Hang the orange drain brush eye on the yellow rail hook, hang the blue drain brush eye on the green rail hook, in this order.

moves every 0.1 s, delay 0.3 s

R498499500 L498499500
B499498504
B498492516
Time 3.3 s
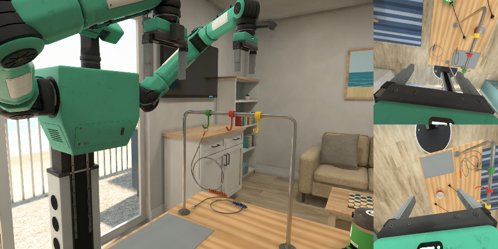C506 R484489409499600500562501579110e421474354 L550479475499600500438499421110e512431561

B496485532
B494478546
B492473556
B491468566
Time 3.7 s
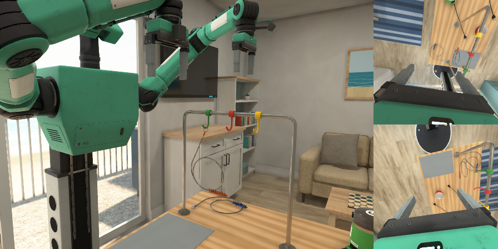C506 R486489411499600500558501582110e425474353 L549479481499600500442499418110e506431565

B491466571
B491467570
B491468568
B492471561
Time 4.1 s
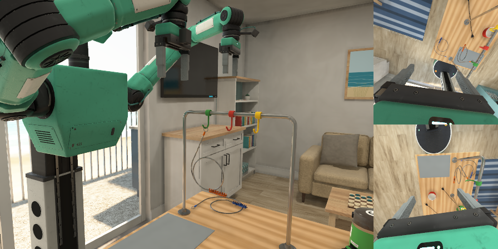C506 R489489421499600500542501591110e440474353 L537478501499600499458499409110e480431576

B493476550
B495483537
B497490521
hold
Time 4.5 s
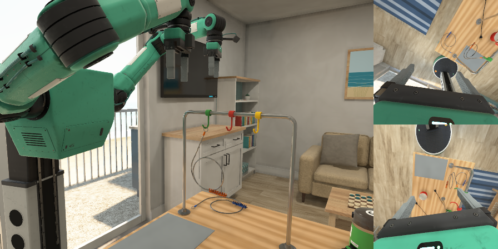C506 R491489431499600500526501597110e452474355 L525478518499600499474499403110e459431582

hold
hold
hold
hold
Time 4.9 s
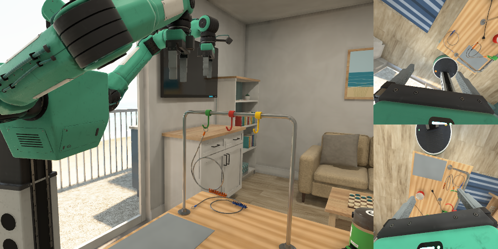C506 R491489433499600500521501598110e458474357 L521479522499600499479499402110e449431583

hold
hold
hold
R499500499502504499497e495495495
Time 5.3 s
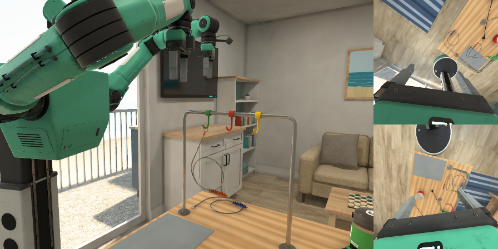C506 R491489434499600500521501598110e458474357 L520479523499600499479499402110e449431583

R498500499504508498492e489487490
R497500498506514496500e482482484
R498500497508519495485e479482481
R498502496510521496500
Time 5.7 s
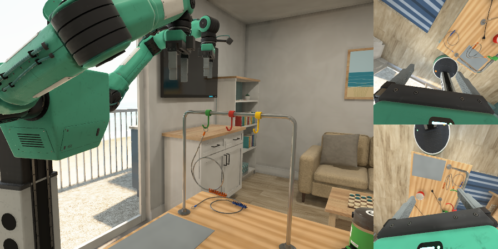C506 R491489434500600501525499597110e457473356 L521479523499600499479499402110e449431583

R499504496511522496493e485502480
R500506496512523497500
R500506497513523497492
R499508497513523498500
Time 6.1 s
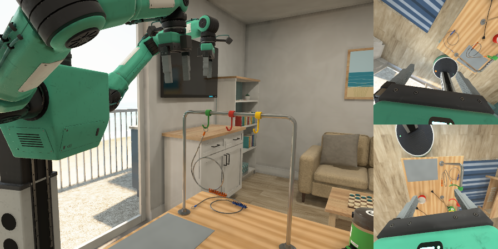C506 R491490433508599512550486585088e449467348 L520478522499600499479499402110e449431583

R499508498513523499493
R500509498514522500500
R500510498515521501492
R500511498515521501500
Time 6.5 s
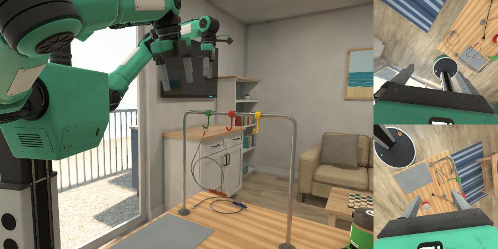C506 R491494432518595525575470559073e443470339 L521479522499600499479499402110e449431583

R500512498515521502492
R501512499516520503500e485514484
R501513500517519503493
R501513500517519504500
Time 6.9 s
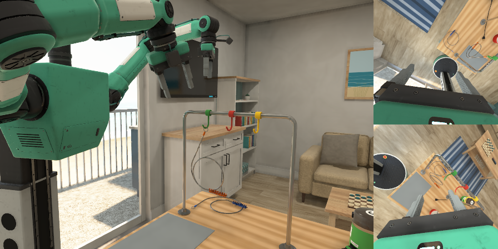C506 R492499431527588538589462524057e437477332 L521479522499600499479499402110e449431583

R502514500518519505492
R502513500518518505500
R502514501518517506494
R503514502519517506500
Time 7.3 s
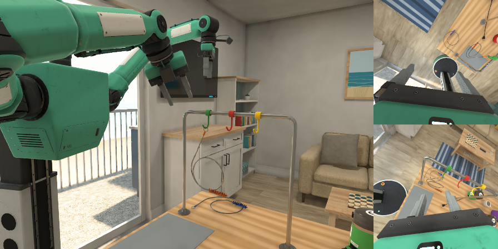C506 R493505431536579550593466488042e430483325 L520478522499600499479499402110e449431583

R503514502519516507500
R503514503520515508500
R503513503521515508500
R504513505522515509500
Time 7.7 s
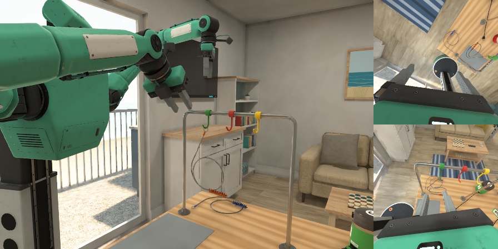C506 R495512432544566561587485453036e424494320 L521478522499600499479499402110e449431583

R505514506523514510500e493519496
R506513506522512510500
R505512506519510509500
R506513508513507506500
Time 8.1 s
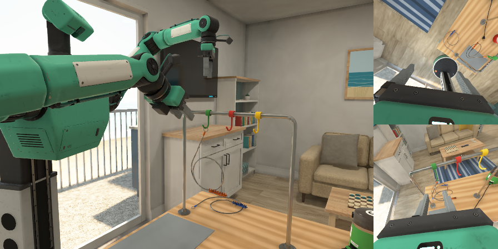C506 R497517433550553568576511436036e421500318 L521478522499600499479499402110e449431583

R507514510508504503500
R504509507
hold
R499499500500500500500
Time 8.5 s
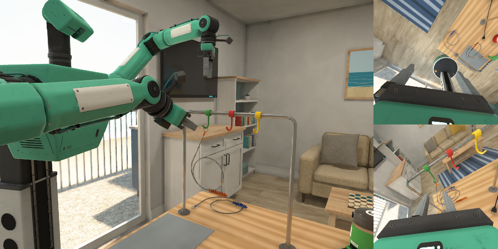C506 R500524437554541573564536432036e421510318 L520478522499600499479499402110e449431583

hold
hold
hold
hold
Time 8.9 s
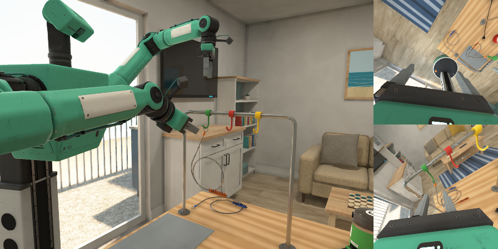C506 R501525437554541574564537433036e421511318 L520478522499600499479499402110e449431583

R498499500
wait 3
R504505509500500500497
R509511519501500500494
R513515525
R515516526501500501500
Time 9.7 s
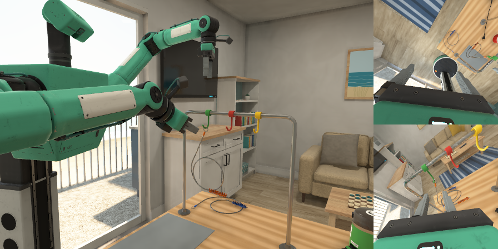C506 R501525438554541574564537433036e423511319 L520478522499600499479499402110e449431583

R514514524e524511519
R511511520500500500492
R508508515
R506505511
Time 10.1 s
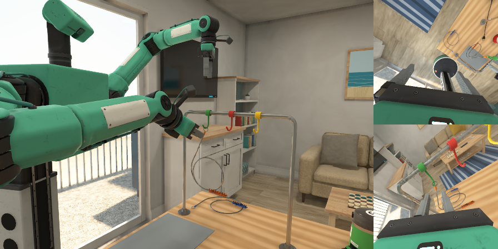C506 R506531447553540574564538433030e431517325 L521479522499600499479499402110e449431583

R503501506
hold
hold
R498499499500500500478
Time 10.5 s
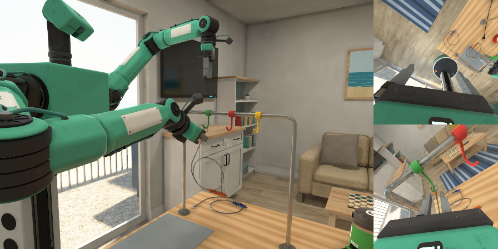C506 R511535454553541574564538433022e438520331 L521479522499600499479499402110e449431583

hold
hold
hold
hold
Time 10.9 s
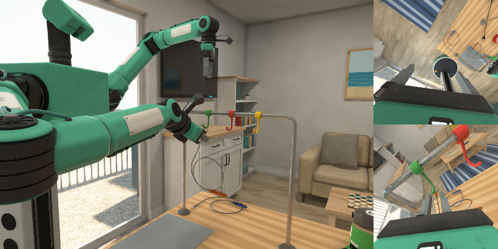C506 R511535454553541574564538433021e438520331 L521479522499600499479499402110e449431583

hold
hold
hold
hold
